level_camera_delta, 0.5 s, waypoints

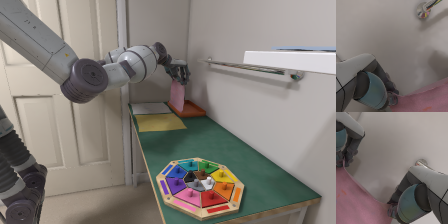R 92 175 1109, 33 92 22, 77 -40 49, 0, tips 18 51 153, 27 65 155, 6 64 156. L 51 177 1303, 37 92 15, -84 40 -35, 0, tips 21 -51 154, 30 -65 156, 6 -62 154. Base. Camera 1128, 1 31 95, 100 -3 0

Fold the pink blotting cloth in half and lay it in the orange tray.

R523531507504500494500t506526490i501478491m501491495 L522529507503499493501t504471488i499522491m501507496 B500500500
